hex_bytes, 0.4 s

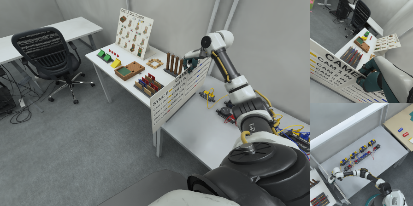R 182 455 613, 0 100 1, -74 -1 67, 0, tips 15 41 124, 24 53 125, 6 53 124, -10 43 56, -22 42 51. Base. Head -29 50. Camera 1542, 0 77 64, 100 0 0

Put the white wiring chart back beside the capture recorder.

80C79272D7CD7FD7FFFFF800800800800800800800800800800800800800800800800800800800800
